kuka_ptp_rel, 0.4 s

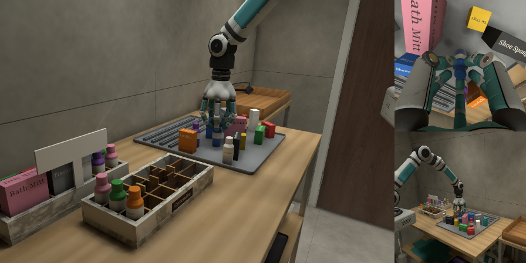R joints 15 42 96 0 43 -79, 607 -147 82, 0 0 -100, 43 90 0, 32, tips 0 -24 147, 23 -7 147, 14 19 147, -14 19 147, -23 -7 147. Torso joints 721. Base. Camera 377 707 354, 32 -89 -32, -94 -35 5

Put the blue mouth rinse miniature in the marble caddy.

PTP_REL {A1 0.01, A2 0.12, A3 -0.15, A4 0.00, A5 0.04, A6 -0.01}
GRIP(21.6)
SET_thumb({thumb_x 0.0, thumb_y 5.2, thumb_z 0.0})
SET_index({index_x -5.1, index_y 1.1, index_z 0.0})
SET_middle({middle_x -3.7, middle_y -4.9, middle_z 0.0})
SET_ring({ring_x 3.1, ring_y -4.0, ring_z 0.0})
SET_little({little_x 5.2, little_y 1.0, little_z 0.0})
